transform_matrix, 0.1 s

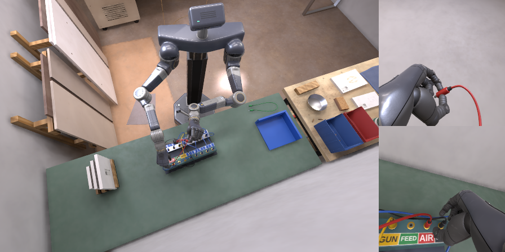R 726 -249 998, 8 24 -97, 99 -11 5, 15, tips 15 26 124, 15 68 125, 7 43 74, -10 41 66, -22 39 59. L 676 -126 1264, 92 -34 -18, -30 -31 -90, 1, tips 18 -35 106, 19 -56 107, 7 -45 63, -10 -43 56, -22 -42 51. Base. Camera 898 -150 2131, -35 4 -94, 7 100 1
right matrix: 0.096 0.992 0.078 0.726 0.965 -0.112 0.236 -0.249 0.243 0.052 -0.969 0.998; gripper: 0.015; thumb: 0.015 0.026 0.124; index: 0.015 0.068 0.125; middle: 0.007 0.043 0.074; ring: -0.010 0.041 0.066; little: -0.022 0.039 0.059
left matrix: -0.251 -0.295 0.922 0.676 -0.887 -0.312 -0.341 -0.126 0.388 -0.903 -0.183 1.264; gripper: 0.001; thumb: 0.018 -0.035 0.106; index: 0.019 -0.056 0.107; middle: 0.007 -0.045 0.063; ring: -0.010 -0.043 0.056; little: -0.022 -0.042 0.051
base: 0.000 0.000 0.000

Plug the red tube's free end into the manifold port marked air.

right matrix: 0.077 0.991 0.111 0.718 0.936 -0.110 0.334 -0.271 0.343 0.078 -0.936 1.041; middle: 0.007 0.043 0.075; little: -0.021 0.039 0.059
left matrix: -0.280 -0.292 0.915 0.661 -0.804 -0.450 -0.390 -0.115 0.525 -0.844 -0.109 1.202; gripper: 0.000; thumb: 0.020 -0.050 0.098; index: 0.022 -0.041 0.098; ring: -0.011 -0.042 0.056; little: -0.021 -0.041 0.051
